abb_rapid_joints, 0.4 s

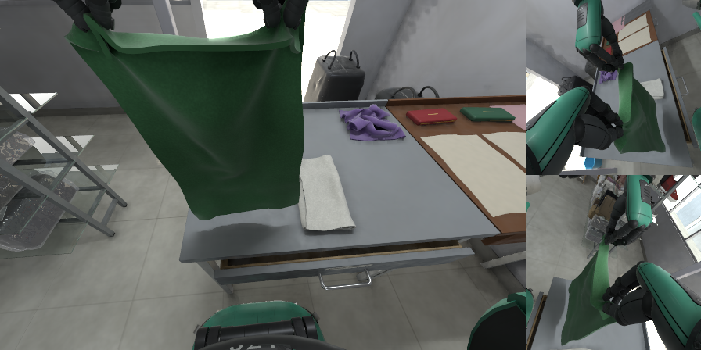R joints 130 47 -73 110 123 -79 7, 357 -40 1232, 0 3 -100, 37 93 3, 1, tips 16 36 125, 24 51 126, 5 52 127, -13 47 122, -27 49 109. L joints 123 57 -64 112 123 -86 3, 356 110 1231, 1 -3 -100, -41 91 -3, 0, tips 15 -38 125, 21 -50 126, 2 -47 125, -13 -47 122, -27 -48 109. Torso joints 219. Base. Head -5 42. Camera 148 -7 1263, 63 -6 -78, -9 -100 1
T_ROB_R: MoveAbsJ [129.9,47.1,-72.6,109.6,123.0,-79.3,6.9], vmax, fine, tool0;
T_ROB_R: g_MoveTo 0.7;
T_ROB_R: Set_thumb [16.3,35.9,125.0];
T_ROB_R: Set_index [24.1,51.0,125.8];
T_ROB_R: Set_middle [4.5,52.3,126.5];
T_ROB_R: Set_ring [-12.8,47.4,122.1];
T_ROB_R: Set_little [-27.2,48.7,109.4];
T_ROB_L: MoveAbsJ [122.9,57.3,-63.8,112.4,123.2,-86.1,3.3], vmax, fine, tool0;
T_ROB_L: g_MoveTo 0.0;
T_ROB_L: Set_thumb [15.4,-37.8,124.6];
T_ROB_L: Set_index [21.5,-50.2,125.6];
T_ROB_L: Set_middle [2.3,-46.8,125.2];
T_ROB_L: Set_ring [-12.7,-47.2,121.6];
T_ROB_L: Set_little [-27.1,-48.5,109.2];
Set_torso [219.4];
Set_base [0.0,0.0,0.0];
Set_head [-5.0,42.1];

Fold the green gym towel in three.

T_ROB_R: g_MoveTo 0.0;
T_ROB_R: Set_thumb [18.7,66.7,110.8];
T_ROB_R: Set_index [19.3,35.3,118.8];
T_ROB_R: Set_middle [4.9,42.5,121.1];
T_ROB_R: Set_ring [-12.7,47.1,122.0];
T_ROB_R: Set_little [-27.3,48.7,109.4];
T_ROB_L: Set_thumb [18.6,-67.8,110.6];
T_ROB_L: Set_index [19.0,-32.2,117.2];
T_ROB_L: Set_middle [4.7,-38.9,120.7];
T_ROB_L: Set_ring [-12.6,-47.7,121.5];
T_ROB_L: Set_little [-27.0,-48.5,109.2];
Set_head [-5.0,42.2];
